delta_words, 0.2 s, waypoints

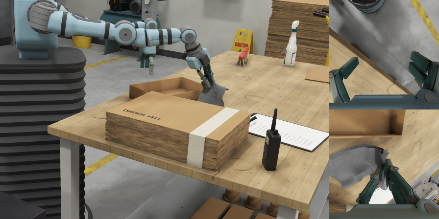R 214 478 1739, 47 86 20, 66 -49 56, 7. L -49 552 2161, 0 100 0, -28 0 96, 120. Camera 588, 2 33 94, 100 -6 0

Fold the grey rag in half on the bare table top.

R left 18 up 25 near 12 tipnear 4 cw 1 tipleft 5 close 2 L right 0
